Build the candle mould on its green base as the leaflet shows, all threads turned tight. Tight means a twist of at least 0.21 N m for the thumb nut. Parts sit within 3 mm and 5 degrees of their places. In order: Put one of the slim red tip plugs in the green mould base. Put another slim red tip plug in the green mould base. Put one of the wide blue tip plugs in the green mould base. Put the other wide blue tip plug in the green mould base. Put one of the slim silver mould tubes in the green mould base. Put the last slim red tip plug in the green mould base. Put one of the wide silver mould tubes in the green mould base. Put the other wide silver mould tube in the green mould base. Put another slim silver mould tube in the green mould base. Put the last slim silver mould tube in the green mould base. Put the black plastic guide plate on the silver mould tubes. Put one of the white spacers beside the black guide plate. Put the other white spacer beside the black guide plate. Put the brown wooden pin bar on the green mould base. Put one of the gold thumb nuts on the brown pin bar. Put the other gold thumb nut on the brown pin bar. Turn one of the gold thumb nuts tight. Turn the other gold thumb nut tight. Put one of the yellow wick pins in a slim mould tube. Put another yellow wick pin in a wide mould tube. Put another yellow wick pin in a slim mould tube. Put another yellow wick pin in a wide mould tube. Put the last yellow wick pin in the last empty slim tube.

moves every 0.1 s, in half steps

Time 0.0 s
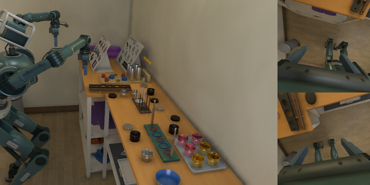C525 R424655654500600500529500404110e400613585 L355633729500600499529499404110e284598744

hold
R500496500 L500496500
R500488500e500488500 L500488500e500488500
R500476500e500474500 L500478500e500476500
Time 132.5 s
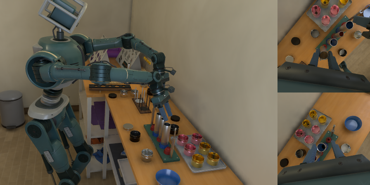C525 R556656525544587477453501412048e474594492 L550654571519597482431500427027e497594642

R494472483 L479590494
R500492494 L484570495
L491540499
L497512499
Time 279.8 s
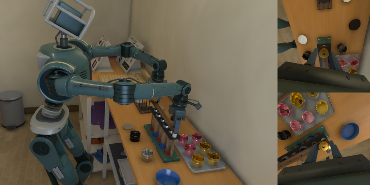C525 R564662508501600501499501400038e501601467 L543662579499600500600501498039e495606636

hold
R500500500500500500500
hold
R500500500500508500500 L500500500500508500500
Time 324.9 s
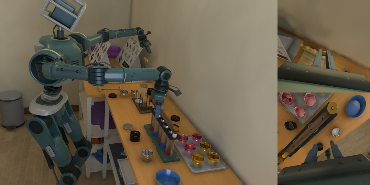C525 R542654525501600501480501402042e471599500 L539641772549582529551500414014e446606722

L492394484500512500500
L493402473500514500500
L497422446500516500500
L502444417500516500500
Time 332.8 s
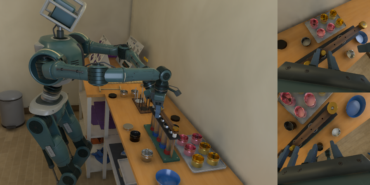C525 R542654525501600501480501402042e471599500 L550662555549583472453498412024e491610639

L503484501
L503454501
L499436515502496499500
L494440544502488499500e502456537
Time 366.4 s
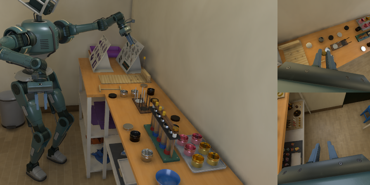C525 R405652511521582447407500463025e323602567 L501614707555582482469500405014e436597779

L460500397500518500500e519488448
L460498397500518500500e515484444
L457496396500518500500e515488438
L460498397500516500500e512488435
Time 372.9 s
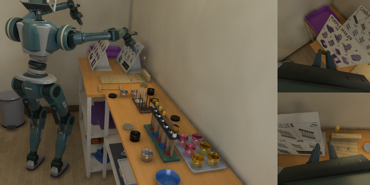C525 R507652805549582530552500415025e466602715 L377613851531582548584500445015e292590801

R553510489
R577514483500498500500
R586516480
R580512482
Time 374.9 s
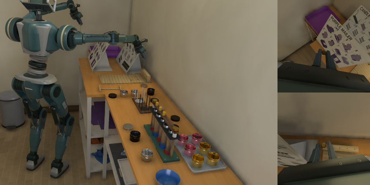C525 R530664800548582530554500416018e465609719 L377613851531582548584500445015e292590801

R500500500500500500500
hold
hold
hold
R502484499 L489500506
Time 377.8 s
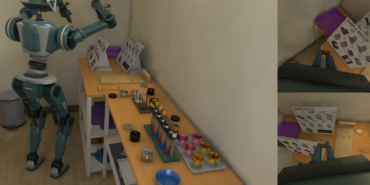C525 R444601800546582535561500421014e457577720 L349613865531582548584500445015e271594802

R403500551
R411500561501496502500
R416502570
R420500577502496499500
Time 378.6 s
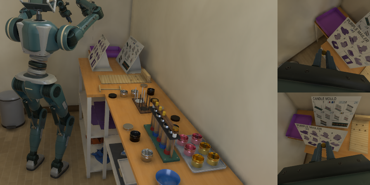C525 R406601831544582536564499423014e427571752 L349613865531582548584500445015e271594802

R432520575502496499500
R446538560502496499500
R470554535502496499500
R490548514
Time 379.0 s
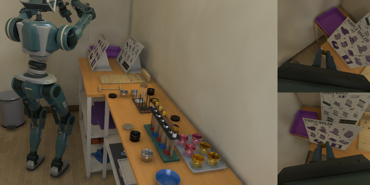C525 R394609843543582538566500425014e413576762 L348613865531582548584500445015e271594802

R501524504
hold
hold
hold
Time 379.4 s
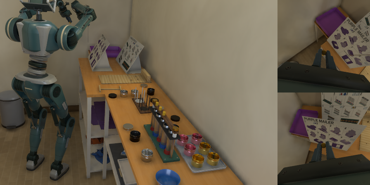C525 R394612844543582538567500425014e414577762 L349613865531582548584500445014e271594802

B497498495
B489492482
B478484464
B469478450
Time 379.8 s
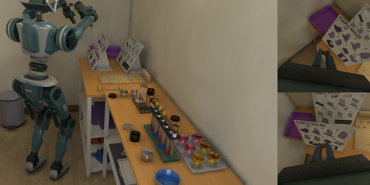C525 R407612832546582534561499420014e419577752 L364613856535582545579500439014e279594800

B464475442
L501498497500500500500 B465475443
B471479452
B480486468
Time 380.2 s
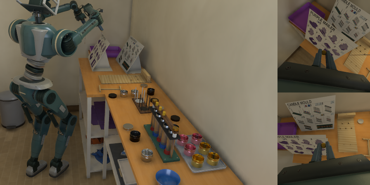C525 R434612800550582527547501412014e433577719 L395612831541582540569501427014e302594790

B491494485
B497496492
B495491484
B489482471
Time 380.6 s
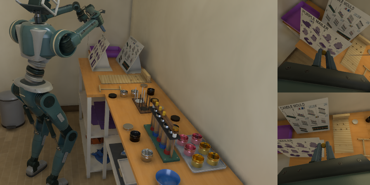C525 R440613793552582524543499410014e436577710 L402613826544582537565499424014e309594787

B484475461
R504498492 B481472455
L498500501 B480471453
B481472455
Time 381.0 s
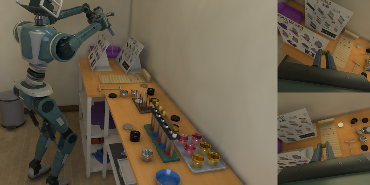C525 R462612763555582517530500405014e446577684 L430613801548582531554500416014e331594777

B483476462
B487482471
B493490482
B498496493
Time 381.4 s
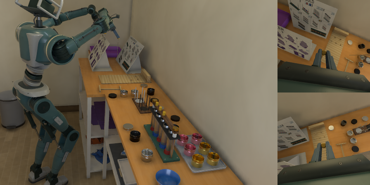C525 R473612745556582513522500403014e451577665 L443612785550582527547501412014e344594768

B499495492
R499500503 B498488483
B495480472
B493473463
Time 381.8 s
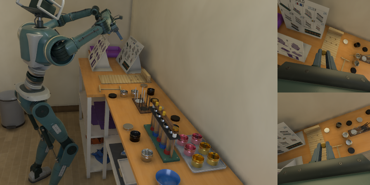C525 R482612732557582509516500401014e454577656 L455613775552582524541500409014e353594764

B492470459
B491469457
B492471459
B493474463
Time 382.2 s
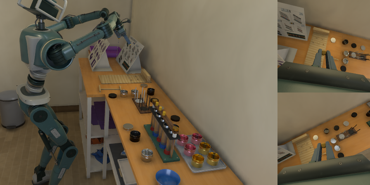C525 R498612702557582502503500400014e460577630 L477613747555582517529500404014e375594751

B494478469
B496485478
B498492489
B500496495
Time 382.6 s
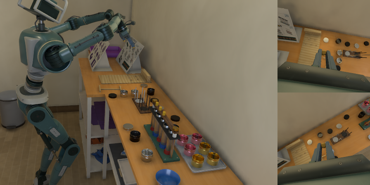C525 R504612688557582499498500400014e463577615 L485613734555582514524500403014e386594742

B501493490
B502485479
B502478470
B503472463
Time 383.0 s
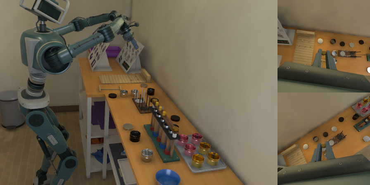C525 R512612672557582494490500400014e465577605 L497613720556582510517500401014e396594736

B503469458
B503468457
B502470459
B502473464
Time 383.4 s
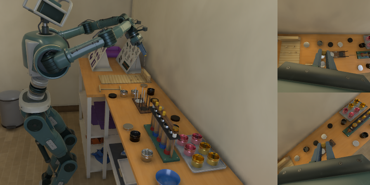C525 R525612641556582487478500403014e470577580 L516613690557582503504500400014e417594719

B502479472
B501486481
B501494491
B502496494
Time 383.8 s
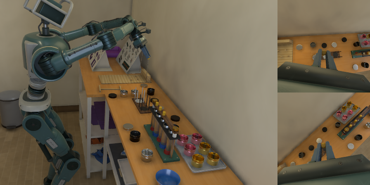C525 R529612628555582485473500404014e471577568 L522613678557582500499500400014e427594709

B505491486
B508483474
B511475464
B513470457
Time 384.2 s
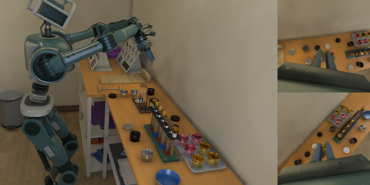C525 R537612607554582480464500407014e473577555 L534613658557582494490500400014e440594700

B514469455
B514470456
B512473461
B510479468
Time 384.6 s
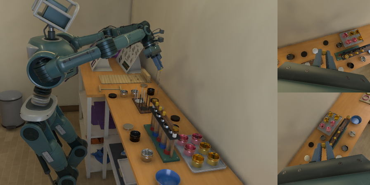C525 R545612575550582473453500412014e475577531 L549613626556582487478500403014e462594679

B506486479
B503494490
B505495491
B511489479
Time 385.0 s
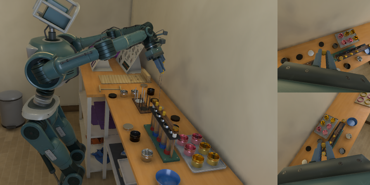C525 R546612566550582470449500414014e475577523 L553612616556582484473500404014e469594671

B519480462
B526473450
B528470446
B527471448
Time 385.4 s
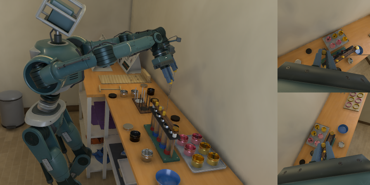C525 R554612530544582464436500423014e477577501 L568613578552582477459500409014e491594649

B523476454
B516483468
B508492484
hold
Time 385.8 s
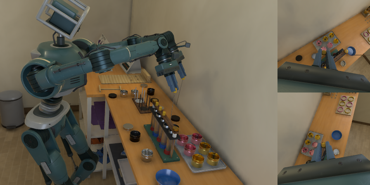C525 R556612510541582460430500428014e476577485 L574613557550582473452500413014e505594630

hold
hold
hold
hold
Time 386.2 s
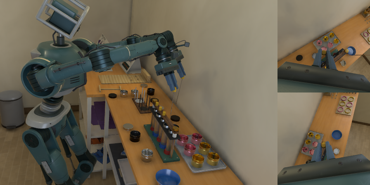C525 R555612511541582460430500428014e476577486 L573613558550582472452500412014e505594631

hold
hold
hold
R510516511
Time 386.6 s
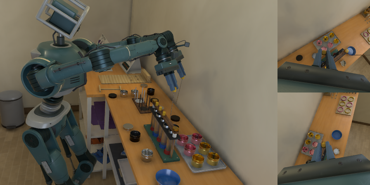C525 R556612511541582460430500428014e476577485 L573613558550582472452500412014e505594631

R520530523499498503500
R526536529
R523534526501498502500
R513520515
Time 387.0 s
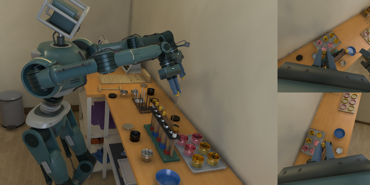C525 R561620517540583460431498427014e479582493 L574613558550582472452500412014e505594631

R504506505
hold
hold
R500508500
R503516501
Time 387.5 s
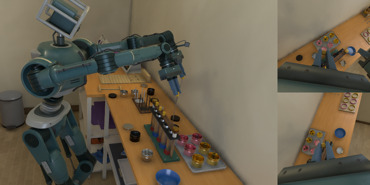C525 R561621517540583461431499427014e480583493 L573613558550582472452500412014e505594631

R503518501
R500514500
R499508498
hold
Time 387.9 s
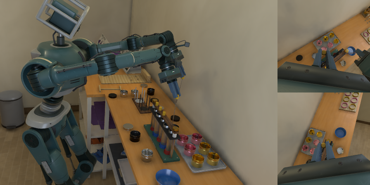C525 R561624518540583461431499427014e480584493 L573613558550582472452500412014e505594631

R500500500
hold
R500504500
R500524500
R500550500
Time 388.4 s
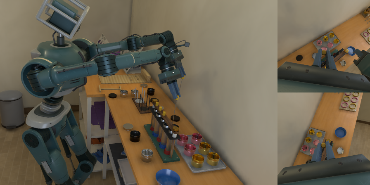C525 R561626517540583461431499427014e480585492 L573613558550582472452500412014e505594631

R501570502
R499578503
R498582501
R498582501
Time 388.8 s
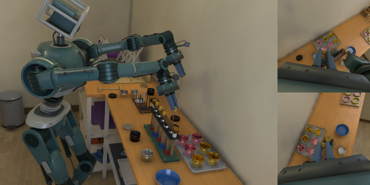C525 R561643518540583460431499427014e482592490 L573613558550582472452500412014e505594631

R500572500
R501562502500498500500
R499546503
R498534501
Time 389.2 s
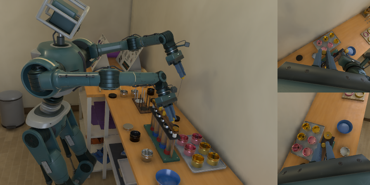C525 R561657518540582460432498427014e484599490 L573613558550582472452500412014e505594631

R498528501
R501526502
R501516502
hold
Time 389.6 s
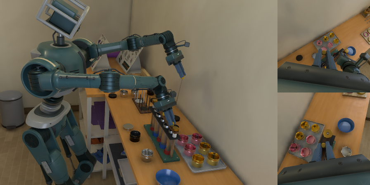C525 R561661517541582460431499427014e484601490 L573613558550582472452500412014e505594631

hold
R499502503501500502510
hold
hold
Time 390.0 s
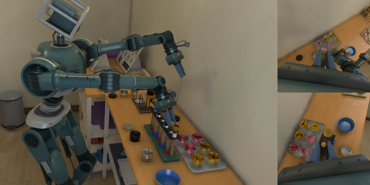C525 R561662518540583461432498427024e484601491 L573613558550582472452500412014e505594631

hold
R499484498
R497460499
R484452490506500506500
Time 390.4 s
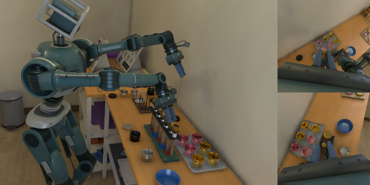C525 R560656518540583461432498427024e484599490 L573613558550582472452500412014e505594631

R463458476515500514500
R447470467521502520535 L494502487
R442480464523502524500 L483508468
R440486465523500526500 L472516446
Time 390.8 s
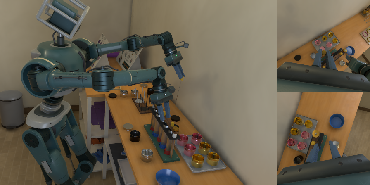C525 R549650511525593475432499427039e479594477 L571614554550582472452500412014e505594629

R440486465525500525500 L464520430
R439484463525500523500 L459520421500498500500
R439484463525502523500 L456520418e503496446
R445486468522502522500 L459520427e502496449
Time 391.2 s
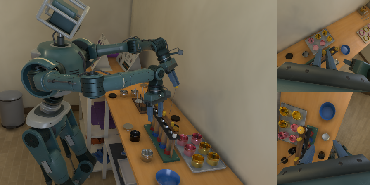C525 R536646503508599493431501427059e472595462 L562619536550582473453500412014e506594619

R454490475517500520500 L468516441e500496456
R470494485511500513500 L481510462
R487496494 L492504484
R498498501501500502500 L497500497
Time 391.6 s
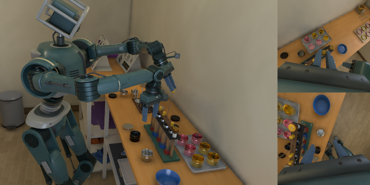C525 R530645500500600500432500427059e468596457 L558621529550582473453500412014e506594613

R501500502
hold
L500500500
hold
L501506502501500502500
L503510503501500504500
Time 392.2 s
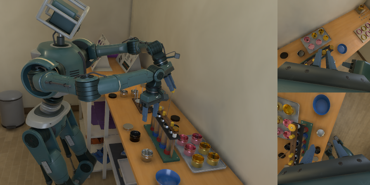C525 R530645500500600500432500427059e468595457 L558621529550582473453500412014e506594613

L503514501501500504500
L500514500
L498516501
hold
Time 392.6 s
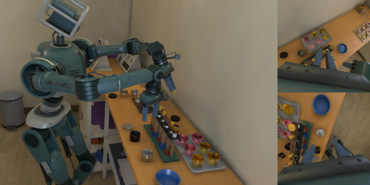C525 R530645500500600500432500427059e468595457 L558622529550583473453500412014e507595613

L503516501
hold
L502514499
L500502500
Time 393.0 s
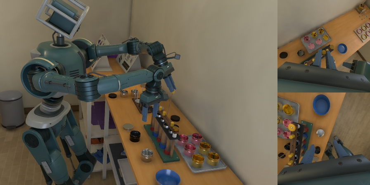C525 R530645500500600500432500427059e468596457 L558622529549583473453499412014e507595613

L500492500
L500488500
hold
hold
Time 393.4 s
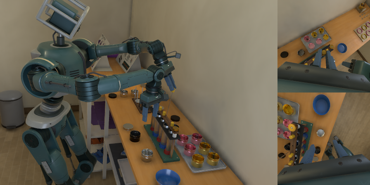C525 R530645500500600500432500427059e468596457 L558620529548583473453500412014e506594612

hold
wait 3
L499500503
hold
L500500500
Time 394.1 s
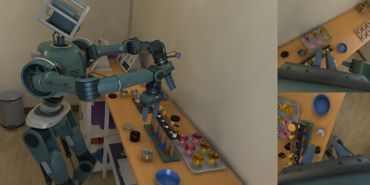C525 R530645500500600500432500427059e468595457 L558620530548583474453500412014e506594612

hold
hold
L502506499497500497500
L502510499496500493500
L501514502
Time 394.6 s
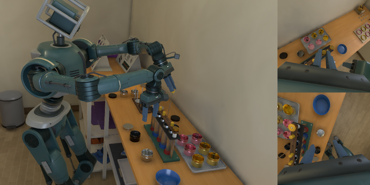C525 R530645500500600500432500427059e468595457 L558622529551581472453499412014e507595614

L500516500
L500516500
hold
hold
hold
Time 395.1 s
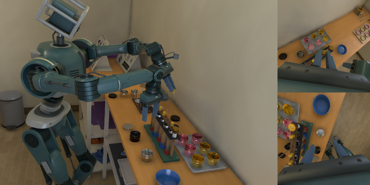C525 R530645500500600500432500427059e468595457 L558622529552580471453499412014e507595614

L500502500
L498490501
L500486500
hold
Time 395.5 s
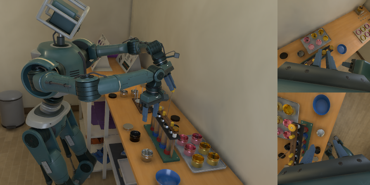C525 R530645500500600500432500427059e468596457 L558620530551581472453499412014e507594614

hold
hold
L499504503496500493500
L497508503494500489500
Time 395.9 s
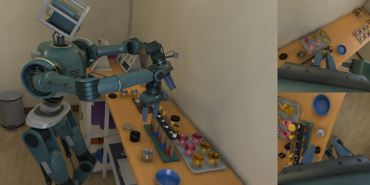C525 R530645500500600500432500427059e468595457 L558620530554579471453499412014e507595615

R500500500 L497514503496500493500
L498518501
L500514500
hold
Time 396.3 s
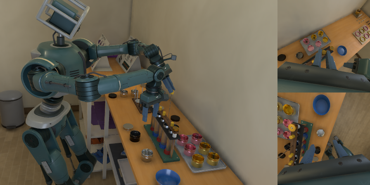C525 R530645500500600500432500427059e468595457 L558623530555578470453499412014e507597617

hold
L500524500e501506504
L500552500e504518505
L500570500e506532504
